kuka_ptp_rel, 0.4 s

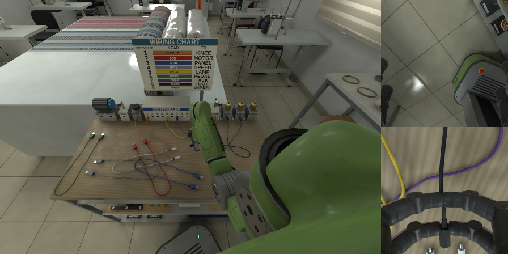R joints 14 -26 81 50 130 135 -49, 459 -292 42, 0 0 -100, -96 27 0, 0, tips 19 -6 129, 18 4 129, -18 11 129, -18 -12 129. L joints 54 -20 59 73 60 -148 118, 299 500 26, 0 0 -100, 38 -93 0, 126, tips 18 74 147, 18 -74 147, -18 -74 147, -18 74 147. Torso joints 722. Base. Head -30 50. Camera 99 -38 715, 56 -32 -76, -50 -87 0

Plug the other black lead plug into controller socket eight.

R: PTP_REL {A1 -0.29, A2 1.15, A3 -0.47, A4 -0.49, A5 -0.33, A6 0.43, A7 1.49}
